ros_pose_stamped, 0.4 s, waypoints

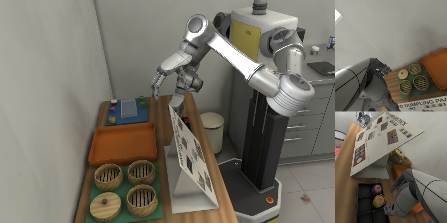R 461 -81 934, 2 1 -100, 84 54 2, 22, tips 14 24 134, 17 78 136, 7 47 72, -11 45 65. L 624 257 1329, 0 0 -100, -100 0 0, 104, tips 9 10 133, 25 -112 135, 7 -113 135, -11 -113 131. Base. Camera 921 1012 1769, -29 -79 -55, -92 38 -6
right_pose: {position: {x: 0.4613, y: -0.0811, z: 0.9342}, orientation: {x: 0.477, y: 0.879, z: 0.009, w: 0.005}}
right_gripper: {position: 0.0224}
right_thumb: {thumb_x: 0.0142, thumb_y: 0.0239, thumb_z: 0.1339}
right_index: {index_x: 0.0167, index_y: 0.0778, index_z: 0.1355}
right_middle: {middle_x: 0.0070, middle_y: 0.0473, middle_z: 0.0719}
right_ring: {ring_x: -0.0108, ring_y: 0.0450, ring_z: 0.0646}
left_pose: {position: {x: 0.6242, y: 0.2571, z: 1.3293}, orientation: {x: 0.707, y: -0.707, z: -0.001, w: 0.001}}
left_gripper: {position: 0.1037}
left_thumb: {thumb_x: 0.0088, thumb_y: 0.0099, thumb_z: 0.1331}
left_index: {index_x: 0.0249, index_y: -0.1125, index_z: 0.1348}
left_middle: {middle_x: 0.0065, middle_y: -0.1126, middle_z: 0.1353}
left_ring: {ring_x: -0.0113, ring_y: -0.1131, ring_z: 0.1313}
base: {forward: 0.0000, left: 0.0000, turn_left: 0.000}

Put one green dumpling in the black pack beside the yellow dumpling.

right_pose: {position: {x: 0.5038, y: -0.2369, z: 0.9626}, orientation: {x: 0.487, y: 0.873, z: 0.006, w: 0.004}}
right_gripper: {position: 0.0222}
right_thumb: {thumb_x: 0.0143, thumb_y: 0.0233, thumb_z: 0.1339}
right_index: {index_x: 0.0167, index_y: 0.0777, index_z: 0.1355}
right_middle: {middle_x: 0.0070, middle_y: 0.0470, middle_z: 0.0794}
right_ring: {ring_x: -0.0107, ring_y: 0.0437, ring_z: 0.0710}
left_pose: {position: {x: 0.6242, y: 0.2558, z: 1.3296}, orientation: {x: 0.707, y: -0.707, z: -0.001, w: 0.001}}
base: {forward: 0.0002, left: -0.0001, turn_left: 0.000}
